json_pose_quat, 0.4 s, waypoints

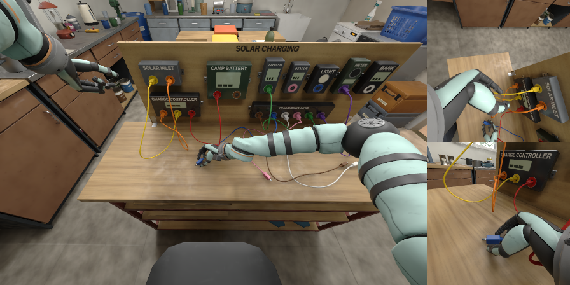R 460 54 12, -26 56 -79, 91 41 0, 13, tips 13 21 105, 13 57 105, 6 37 62. L 498 262 332, 70 -55 -45, 0 -64 77, 11, tips 13 -23 104, 13 -56 106, 6 -37 62. Base. Head 0 42. Camera 140 1 507, 65 0 -76, 0 -100 0
{"right": {"position": [0.460, 0.054, 0.012], "rotation": [0.275, -0.514, -0.793, -0.175], "gripper": 0.013, "thumb": [0.013, 0.021, 0.105], "index": [0.013, 0.057, 0.105], "middle": [0.006, 0.037, 0.062]}, "left": {"position": [0.498, 0.262, 0.332], "rotation": [0.392, 0.838, 0.160, 0.346], "gripper": 0.011, "thumb": [0.013, -0.023, 0.104], "index": [0.013, -0.056, 0.106], "middle": [0.006, -0.037, 0.062]}, "base": [0.000, 0.000, 0.000], "head": [0.001, 0.741]}

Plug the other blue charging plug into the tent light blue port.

{"right": {"gripper": 0.005, "thumb": [0.013, 0.028, 0.105], "index": [0.013, 0.050, 0.105], "middle": [0.006, 0.037, 0.061]}, "left": {"position": [0.499, 0.263, 0.332], "rotation": [0.391, 0.838, 0.160, 0.346], "index": [0.013, -0.057, 0.106], "middle": [0.006, -0.037, 0.063]}}
